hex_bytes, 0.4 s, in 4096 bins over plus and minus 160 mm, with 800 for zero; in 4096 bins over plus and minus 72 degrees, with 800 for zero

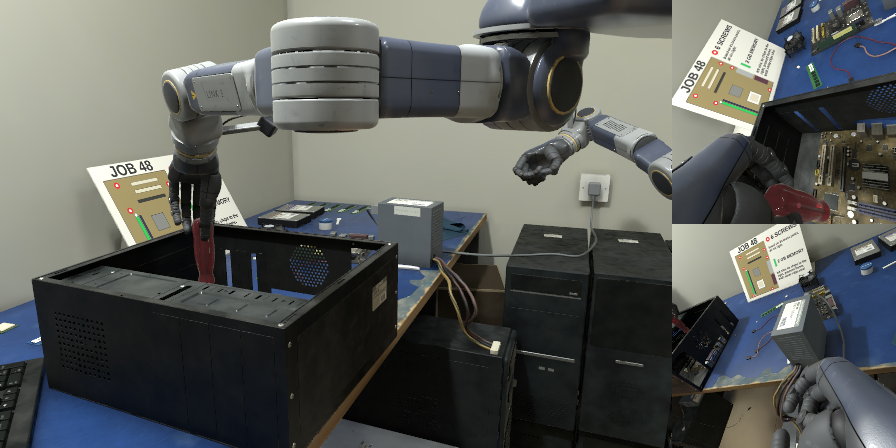R 463 194 1226, -31 49 -81, -86 22 46, 7, tips 17 31 106, 18 63 108, 6 44 74, -10 40 66, -21 39 59. L -210 203 815, -7 100 -6, 25 -4 -97, 23, tips 14 -29 124, 21 -66 125, 3 -68 125, -13 -62 121, -28 -65 109. Base. Camera 411, 0 24 97, 100 2 0

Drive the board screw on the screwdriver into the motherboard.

7FD7FE7FE800800800EC08008008008008008008008008008008008008008008008067F48097BE82B45DEC4800800800800800800800800800800800800800800800800800800
